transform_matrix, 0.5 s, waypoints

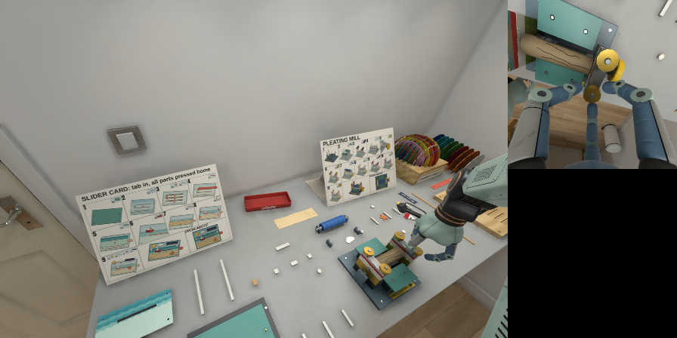R 327 -321 126, 0 -1 -100, 13 -99 1, 36, tips 0 -26 146, 22 13 146, -22 13 146. Base. Camera 62 201 668, 79 -8 -60, -10 -100 0
matrix: 0.991 0.134 0.001 0.327 0.134 -0.991 -0.008 -0.321 0.000 0.008 -1.000 0.126; gripper: 0.036; thumb: 0.000 -0.026 0.146; index: 0.022 0.013 0.146; middle: -0.022 0.013 0.146
base: 0.000 0.000 0.000

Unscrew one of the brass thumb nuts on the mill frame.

matrix: 0.605 -0.796 0.004 0.327 -0.796 -0.605 -0.005 -0.321 0.006 -0.001 -1.000 0.126; thumb: 0.000 -0.025 0.146
